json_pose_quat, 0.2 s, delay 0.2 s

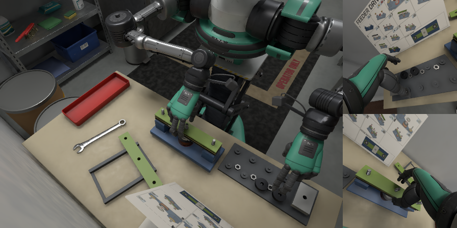R 447 74 958, -1 1 -100, 100 0 -1, 53, tips 15 13 124, 24 81 126, 6 81 125, -10 40 66, -22 39 60. L 408 377 952, 0 0 -100, -98 -18 0, 96, tips 16 10 124, 24 -103 125, 7 -104 126, -10 -40 66, -21 -39 60. Base. Camera 772 282 1542, -46 -38 -80, -60 80 -3
{"right": {"position": [0.447, 0.074, 0.958], "rotation": [0.005, -0.708, -0.706, -0.001], "gripper": 0.053, "thumb": [0.015, 0.013, 0.124], "index": [0.024, 0.081, 0.126], "middle": [0.006, 0.081, 0.125], "ring": [-0.010, 0.040, 0.066], "little": [-0.022, 0.039, 0.060]}, "left": {"position": [0.408, 0.377, 0.952], "rotation": [0.000, -0.768, 0.640, 0.001], "gripper": 0.096, "thumb": [0.016, 0.010, 0.124], "index": [0.024, -0.103, 0.125], "middle": [0.007, -0.104, 0.126], "ring": [-0.010, -0.040, 0.066], "little": [-0.021, -0.039, 0.060]}, "base": [0.000, 0.000, 0.000]}

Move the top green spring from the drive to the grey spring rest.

{"right": {"position": [0.443, 0.077, 0.949], "rotation": [0.005, -0.708, -0.706, 0.000], "gripper": 0.052, "thumb": [0.015, 0.014, 0.124], "index": [0.024, 0.079, 0.126], "middle": [0.006, 0.080, 0.125], "ring": [-0.010, 0.040, 0.067], "little": [-0.021, 0.039, 0.060]}, "left": {"thumb": [0.015, 0.010, 0.124], "middle": [0.007, -0.103, 0.126]}}
